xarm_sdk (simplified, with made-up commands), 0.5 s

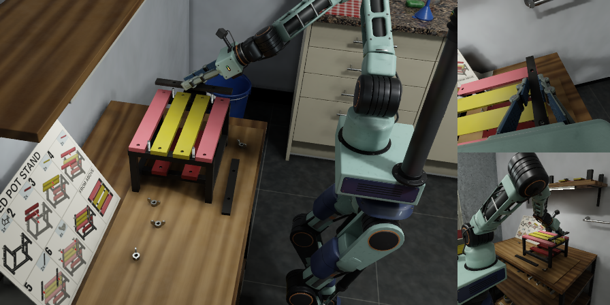R 564 -107 236, 81 -1 -59, -1 -100 0, 24. Base. Camera 279 1202 1064, 9 -77 -64, -99 -16 5
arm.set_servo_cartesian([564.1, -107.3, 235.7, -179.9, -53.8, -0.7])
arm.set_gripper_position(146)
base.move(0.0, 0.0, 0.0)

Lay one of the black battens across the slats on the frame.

arm.set_servo_cartesian([565.2, -105.3, 231.1, -180.2, -53.7, -0.1])
arm.set_gripper_position(80)
base.move(-0.2, 0.2, 0.0)
